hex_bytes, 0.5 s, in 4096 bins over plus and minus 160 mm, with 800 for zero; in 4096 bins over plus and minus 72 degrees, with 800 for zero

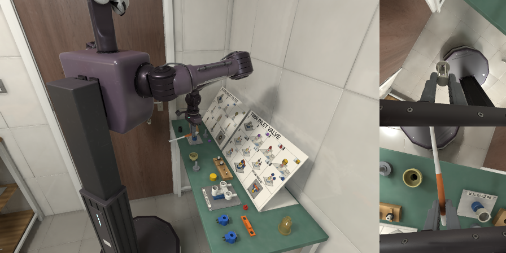R 17 573 945, -1 100 0, -49 0 87, 9. L -266 527 1091, 0 100 0, 67 0 -74, 19. Base. Camera 701, 0 49 87, 100 0 0

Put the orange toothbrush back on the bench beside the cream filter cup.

7FB7BF8F68057F937FFFF800800800800800800FF3800800800
